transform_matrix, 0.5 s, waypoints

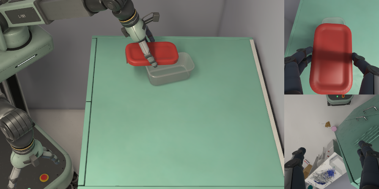R 682 -170 1200, 0 0 -100, 0 100 0, 126, tips 0 -75 146, 12 74 147, -12 74 147. L 650 345 1315, 30 34 -89, 80 -60 4, 92, tips 0 56 145, 12 -53 147, -12 -53 146. Camera 1301 -395 2283, -43 47 -77, 71 70 2
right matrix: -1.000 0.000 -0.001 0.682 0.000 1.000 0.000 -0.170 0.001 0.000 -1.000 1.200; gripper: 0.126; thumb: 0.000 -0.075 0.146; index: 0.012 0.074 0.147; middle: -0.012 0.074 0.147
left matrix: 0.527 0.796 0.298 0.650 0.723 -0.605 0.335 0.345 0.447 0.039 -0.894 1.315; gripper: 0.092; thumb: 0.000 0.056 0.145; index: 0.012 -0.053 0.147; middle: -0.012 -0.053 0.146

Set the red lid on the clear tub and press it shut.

right matrix: -1.000 0.000 0.000 0.682 0.000 1.000 0.000 -0.170 0.000 0.000 -1.000 1.200
left matrix: 0.384 0.885 0.262 0.633 0.789 -0.462 0.405 0.373 0.480 0.051 -0.876 1.314; gripper: 0.077; thumb: 0.000 0.040 0.146; index: 0.012 -0.040 0.147; middle: -0.012 -0.038 0.146
